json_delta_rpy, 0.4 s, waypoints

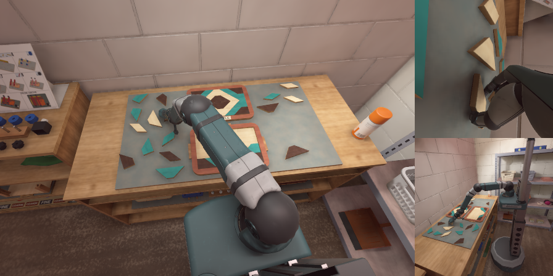R 767 210 26, 57 -34 -75, 51 86 -1, 20, tips 16 23 124, 15 73 125, 6 43 71. Base. Head -13 57. Camera 8 158 906, 53 -12 -84, -22 -98 0

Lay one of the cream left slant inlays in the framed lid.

{"arm": {"position": {"x": -3.7, "y": -3.9, "z": 27.6}, "rotation": {"roll": -0.1, "pitch": 0.2, "yaw": 0.0}, "grip": 0.05, "thumb": {"thumb_x": 0.2, "thumb_y": 7.2, "thumb_z": -1.2}, "index": {"index_x": 1.0, "index_y": -8.7, "index_z": -1.2}, "middle": {"middle_x": 0.0, "middle_y": 0.1, "middle_z": -5.0}}}
